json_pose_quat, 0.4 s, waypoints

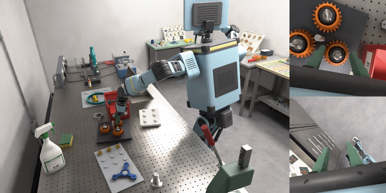R 367 -250 366, 19 -1 -98, -69 -72 -12, 41. L 117 727 64, 13 32 -94, 94 -34 1, 60. Base. Camera -991 1171 833, 76 -46 -46, -54 -84 -5
{"right": {"position": [0.367, -0.250, 0.366], "rotation": [0.029, -0.922, 0.376, -0.089], "gripper": 0.041}, "left": {"position": [0.117, 0.727, 0.064], "rotation": [0.097, -0.806, -0.565, -0.148], "gripper": 0.060}, "base": [0.000, 0.000, 0.000]}

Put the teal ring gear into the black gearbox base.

{"right": {"position": [0.368, -0.250, 0.365], "rotation": [0.027, -0.920, 0.380, -0.090]}, "left": {"position": [0.134, 0.717, 0.134], "rotation": [0.099, -0.809, -0.561, -0.146], "gripper": 0.042}}
